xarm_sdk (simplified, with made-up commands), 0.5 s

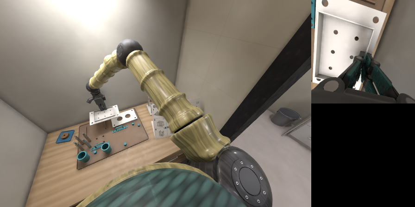R 912 -46 164, 1 1 -100, 98 -18 1, 3. Base. Head -36 43. Camera 118 -49 828, 59 -42 -68, -58 -81 0
arm.set_servo_cartesian([911.9, -45.6, 164.0, 179.7, -0.6, 79.5])
arm.set_gripper_position(21)
base.move(0.0, 0.0, 0.0)
head.move(-35.6, 43.2)

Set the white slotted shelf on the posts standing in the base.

arm.set_servo_cartesian([882.9, -197.7, 179.4, 180.6, -0.2, 77.7])
arm.set_gripper_position(0)
head.move(-35.5, 43.1)
